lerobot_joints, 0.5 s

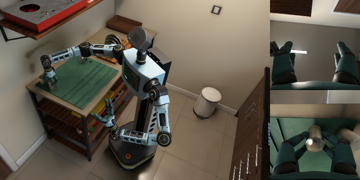R joints 73 53 -78 48 -97 82 -126, 551 -494 922, 0 0 -100, 51 -86 0, 30, tips 19 -23 130, 19 24 131, -19 23 131, -19 -23 130. L joints 16 51 -49 112 37 69 -71, 412 133 1190, 23 -45 86, 90 43 -2, 112, tips 19 66 131, 19 -66 131, -19 -66 131, -19 66 131. Torso joints 748. Base. Camera 734 817 2128, -44 -54 -72, -83 55 10
{"right_j1.pos": 73.3, "right_j2.pos": 52.8, "right_j3.pos": -77.8, "right_j4.pos": 48.2, "right_j5.pos": -96.8, "right_j6.pos": 82.2, "right_j7.pos": -125.8, "right_grip.pos": 27, "right_thumb_x.pos": 19.2, "right_thumb_y.pos": -23.0, "right_thumb_z.pos": 130.5, "right_index_x.pos": 18.6, "right_index_y.pos": 23.6, "right_index_z.pos": 130.6, "right_middle_x.pos": -18.6, "right_middle_y.pos": 22.8, "right_middle_z.pos": 131.0, "right_ring_x.pos": -18.6, "right_ring_y.pos": -22.7, "right_ring_z.pos": 130.4, "left_j1.pos": 15.7, "left_j2.pos": 51.3, "left_j3.pos": -48.5, "left_j4.pos": 111.7, "left_j5.pos": 36.6, "left_j6.pos": 68.7, "left_j7.pos": -71.3, "left_grip.pos": 100, "left_thumb_x.pos": 18.6, "left_thumb_y.pos": 66.1, "left_thumb_z.pos": 131.1, "left_index_x.pos": 18.6, "left_index_y.pos": -66.1, "left_index_z.pos": 131.0, "left_middle_x.pos": -18.6, "left_middle_y.pos": -66.1, "left_middle_z.pos": 131.0, "left_ring_x.pos": -18.6, "left_ring_y.pos": 66.1, "left_ring_z.pos": 131.0, "t1.pos": 748.0, "forward.pos": 0.0, "left.pos": 0.0, "turn_left.pos": 0.0}

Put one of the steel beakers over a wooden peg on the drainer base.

{"right_j1.pos": 81.8, "right_j2.pos": 55.6, "right_j3.pos": -76.5, "right_j4.pos": 52.8, "right_j5.pos": -98.0, "right_j6.pos": 92.4, "right_j7.pos": -124.1, "right_grip.pos": 13, "right_thumb_x.pos": 18.2, "right_thumb_y.pos": -13.5, "right_thumb_z.pos": 128.0, "right_index_x.pos": 18.6, "right_index_y.pos": 8.1, "right_index_z.pos": 126.1, "right_middle_x.pos": -18.6, "right_middle_y.pos": 7.2, "right_middle_z.pos": 125.5, "right_ring_x.pos": -18.6, "right_ring_y.pos": -9.6, "right_ring_z.pos": 125.9, "left_j1.pos": 15.7, "left_j2.pos": 51.3, "left_j3.pos": -48.5, "left_j4.pos": 111.7, "left_j5.pos": 36.6, "left_j6.pos": 68.7, "left_j7.pos": -71.3, "left_grip.pos": 100, "left_thumb_x.pos": 18.6, "left_thumb_y.pos": 66.1, "left_thumb_z.pos": 131.0, "left_index_x.pos": 18.6, "left_index_y.pos": -66.2, "left_index_z.pos": 131.0, "left_middle_x.pos": -18.6, "left_middle_y.pos": -66.2, "left_middle_z.pos": 131.0, "left_ring_x.pos": -18.6, "left_ring_y.pos": 66.2, "left_ring_z.pos": 131.0, "t1.pos": 748.0, "forward.pos": 0.1, "left.pos": 0.0, "turn_left.pos": 0.0}
